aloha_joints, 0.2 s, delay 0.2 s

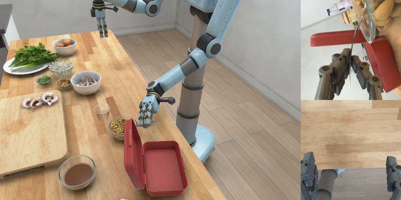R joints 29 0 85 0 -114 0, 515 -241 200, 0 0 -100, 0 -100 0, 104. L joints 12 2 49 -103 -59 10, 505 457 90, 53 84 -5, -34 17 -93, 0. Torso joints 707. Camera 732 1057 703, -30 -74 -61, -93 36 2
[0.205, 0.039, 0.861, -1.799, -1.034, 0.180, 0.00, 0.510, 0.000, 1.489, 0.000, -1.998, 0.000, 1.00, 0.707]

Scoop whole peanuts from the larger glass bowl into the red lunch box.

[0.211, 0.047, 0.812, -1.777, -0.997, 0.512, 0.00, 0.509, 0.000, 1.490, 0.000, -1.999, 0.000, 1.00, 0.707]
